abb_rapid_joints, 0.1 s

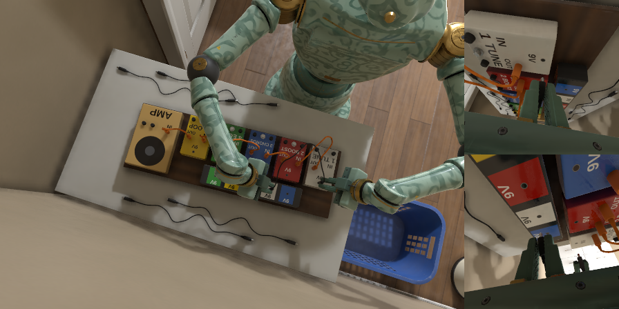R joints 100 36 -78 76 137 -87 -26, 630 -125 916, 3 59 -81, -100 4 0, 10. L joints 102 31 -82 88 133 -82 -18, 568 34 918, -6 -57 -82, 100 -9 -1, 10. Torso joints 195. Base. Camera 737 -212 1944, -17 -5 -98, -29 96 0
T_ROB_R: MoveAbsJ [100.0,36.2,-78.5,75.7,136.6,-87.2,-26.0], vmax, fine, tool0;
T_ROB_R: g_MoveTo 9.9;
T_ROB_L: MoveAbsJ [102.1,30.8,-82.1,87.7,133.3,-82.0,-17.7], vmax, fine, tool0;
T_ROB_L: g_MoveTo 9.8;
Set_torso [194.7];
Set_base [0.0,0.0,0.0];

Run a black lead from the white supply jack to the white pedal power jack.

T_ROB_R: MoveAbsJ [97.8,36.3,-78.3,76.1,134.6,-85.4,-27.3], vmax, fine, tool0;
T_ROB_R: g_MoveTo 0.0;
T_ROB_L: MoveAbsJ [99.8,31.0,-82.2,88.2,130.8,-80.2,-18.9], vmax, fine, tool0;
T_ROB_L: g_MoveTo 0.4;
